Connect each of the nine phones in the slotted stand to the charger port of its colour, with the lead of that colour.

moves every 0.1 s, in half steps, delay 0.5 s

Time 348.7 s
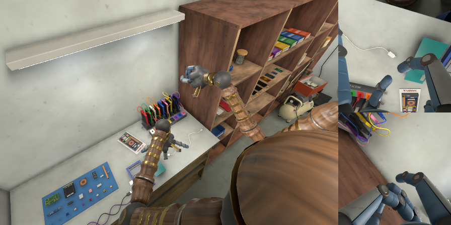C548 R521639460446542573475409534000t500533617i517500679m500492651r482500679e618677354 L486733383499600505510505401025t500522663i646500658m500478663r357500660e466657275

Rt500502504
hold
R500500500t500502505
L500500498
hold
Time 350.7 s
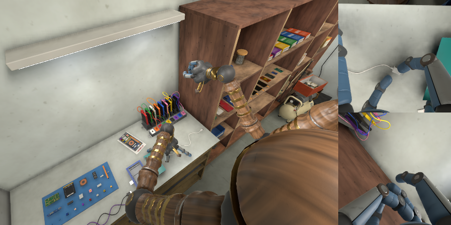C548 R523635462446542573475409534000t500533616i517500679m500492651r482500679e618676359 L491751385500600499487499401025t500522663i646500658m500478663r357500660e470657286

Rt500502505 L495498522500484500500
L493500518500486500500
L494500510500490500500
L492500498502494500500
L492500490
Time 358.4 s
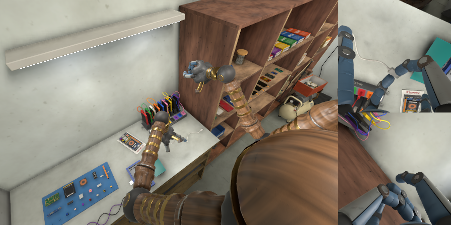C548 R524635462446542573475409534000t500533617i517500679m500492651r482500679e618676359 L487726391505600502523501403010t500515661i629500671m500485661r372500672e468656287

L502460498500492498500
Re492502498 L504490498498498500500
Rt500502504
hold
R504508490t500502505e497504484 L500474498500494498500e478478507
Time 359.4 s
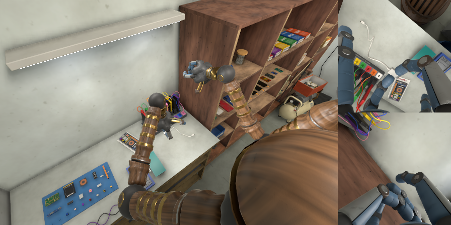C548 R524636462446542573475409534000t500533617i517500679m500492651r482500679e617676358 L488695392511599506547500412010t500515661i629500671m500485661r372500672e464652288

R515574431498486500500 L502468500e467452511
R515574433498488500500t500502504 L502474500e476464509
R515574431498488498500 L502478500e480470507
R515574431500486498500t500502505 L502480500e482470507
R515572433500486500500 L502482498e488478505
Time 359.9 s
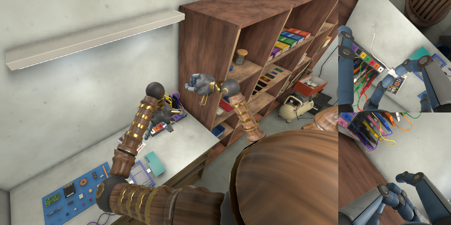C548 R526651447440543567471410532000t500533617i517500679m500492651r482500679e624680338 L488678392512599508554500416010t500515661i629500671m500485661r372500672e450637291

R513572433498488500500e545482438 L502482498e494486506
R515572433498488498500 L504482498e496490506
R515572433498486498500 L504482500
R515574433498486500500 L502480500
R513574431498488500500 L502480500e488478505
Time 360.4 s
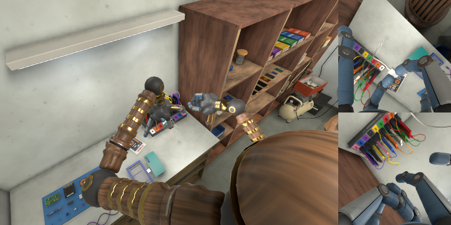C548 R530672428433545559466410529000t500533617i517500679m500492651r482500679e634678310 L488672392512599508554500416010t500515661i629500671m500485661r372500672e443627292

R501570432498490498500t500502504e545482478 L502474498e480460507
R483566437500492498500e532490491 L502462498e478456509
R463562442500494500500t500502505e506496494 L502450500e483460511
R446556446e482502493 L502440500e477442513
R444546453e476504499 L502442498e475434511
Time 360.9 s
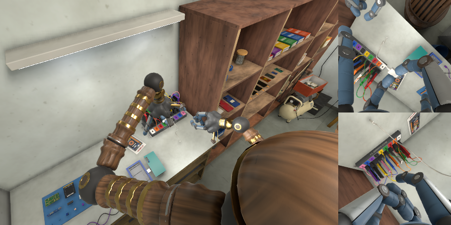C548 R533692409426546550462411526000t500533617i517500679m500492651r482500679e647672294 L488667392512599508554500416010t500515661i629500671m500485661r372500672e441624294

R454534464e486508509 L502456498e484454509
R473520477e495508514 L502472498
R492508492e498504510
R502500498 L504496500
Rt500502504
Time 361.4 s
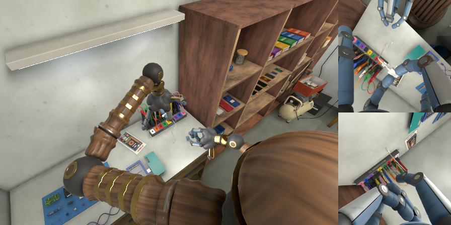C548 R524709393424547546460412524000t500533616i517500679m500492651r482500679e653669289 L488654392512599508554500416010t500515661i629500671m500485661r372500672e436611296

hold
Rt500502505
hold
L504498498
hold
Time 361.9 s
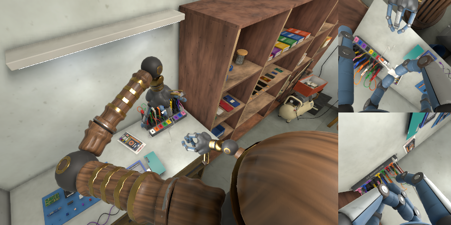C548 R518713389424547546460412524000t500533617i517500679m500492651r482500679e651670290 L488650392512599508554500416010t500515661i629500671m500485661r372500672e433605297

hold
hold
hold
Rt500502504
hold
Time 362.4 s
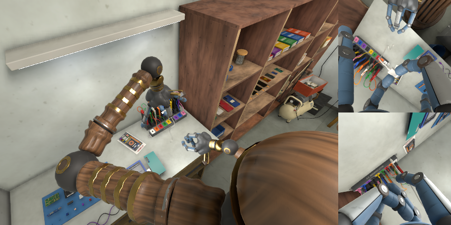C548 R518713389424547546460412524000t500533616i517500679m500492651r482500679e651670290 L488650392512599508554500416010t500515661i629500671m500485661r372500672e433605297

Rt500502505
hold
hold
hold
hold
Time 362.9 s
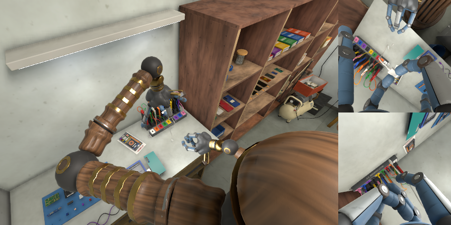C548 R518713389424547546460412524000t500533617i517500679m500492651r482500679e651670290 L488650392512599508554500416010t500515661i629500671m500485661r372500672e433605297

hold
hold
Rt500502504
hold
Rt500502505
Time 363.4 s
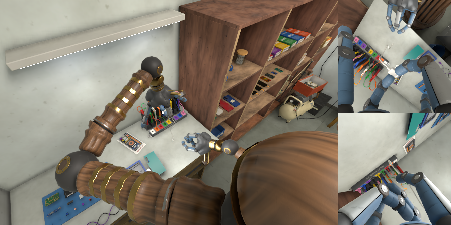C548 R518713389424547546460412524000t500533617i517500679m500492651r482500679e651670290 L488650392512599508554500416010t500515661i629500671m500485661r372500672e433605297

hold
R498504502500500502500
R492518510502500506500
R481534517505498512500
R471550525507498518500
R465554528505498518500
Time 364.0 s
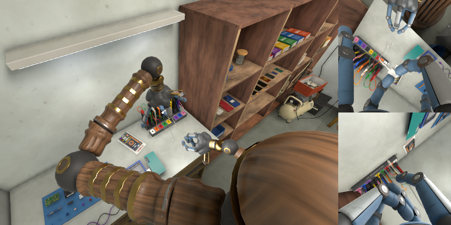C548 R518713389424547546460412524000t500533617i517500679m500492651r482500679e651670290 L488650392512599508554500416010t500515661i629500671m500485661r372500672e433605297

R465544526503500514500t500502504
R465530524504500508500
R467520521t500502505
R469512517
R477508511
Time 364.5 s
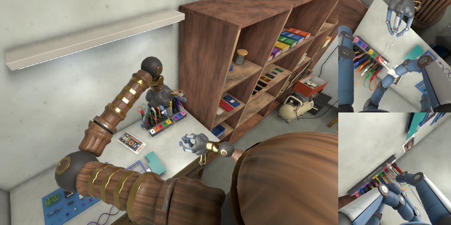C548 R513720393420539546468408521000t500533617i517500679m500492651r482500679e651673298 L488650392512599508554500416010t500515661i629500671m500485661r372500672e433605297

R488504509
R496502504
hold
hold
Rt500502504
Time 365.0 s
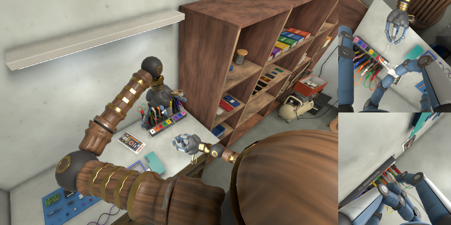C548 R503729399417532547474405519000t500533617i517500679m500492651r482500679e645677311 L488650392512599508554500416010t500515661i629500671m500485661r372500672e433605297

hold
R502498498t500502505
R502496498
hold
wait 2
R504500502498498498500
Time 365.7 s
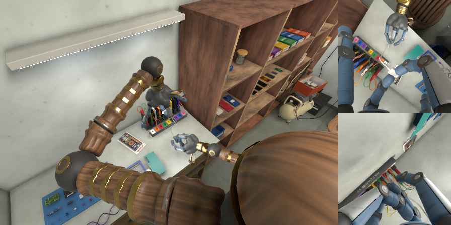C548 R501729401418532547474405519000t500533617i517500679m500492651r482500679e643678313 L488650392512599508554500416010t500515661i629500671m500485661r372500672e433605297

R504500504498498496500
R502500502498498496500t500502504
hold
Rt500502505
R504498498
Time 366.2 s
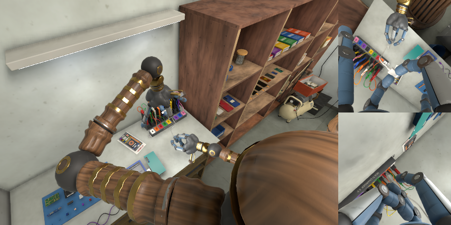C548 R501729400418532547474405519000t500533617i517500679m500492651r482500679e643678312 L488650392512599508554500416010t500515661i629500671m500485661r372500672e433605297

Ri486500495r512500496
Ri482500491r519500490
Ri482500491r519500490
Ri482500488r520500487
Ri480500486r521500485
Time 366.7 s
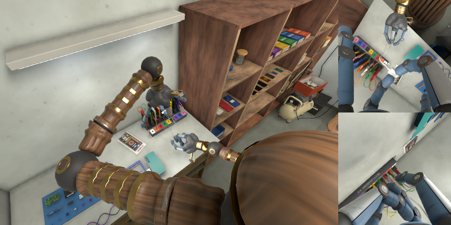C548 R501729401418535545471406520000t500533617i517500679m500492651r482500679e643678313 L488650392512599508554500416010t500515661i629500671m500485661r372500672e433605297

Rt500502504
hold
Rt500502505
hold
hold
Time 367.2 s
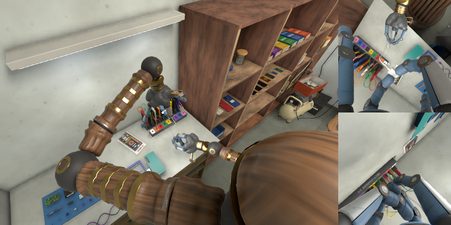C548 R501729401418535545471406520000t500533617i509500676m500492651r490500677e643678313 L488650392512599508554500416010t500515661i629500671m500485661r372500672e433605297

R498492504500502500500 L496498500502498498500
R492486510498506498500 L486496501506494494500
R485478515496510496500 L474492501510492490500
R481470521496512494500e456500488 L466490500515492489500
R477462527496514492500e454502502 L456490500519488485500
R472454533494518490500e455506518 L448490502523486481500
R470450539494520490500e458508540 L444488503525484481500
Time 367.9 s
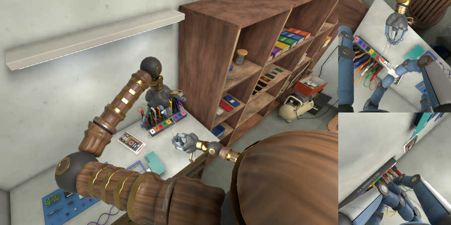C548 R501729402418535546471406520000t500533617i509500675m500492651r490500676e642678313 L487650392513599509555500416010t500515661i629500671m500485661r372500672e433605296

R470448541494522490500e459510560 L444488503525484481500
R470450541492522490500 L444490503525484481500
R470450543492520490500 L446494504525484479500
R468450543494518490500 L448504504525484479500
R466452545496516492500 L452520500525484481500
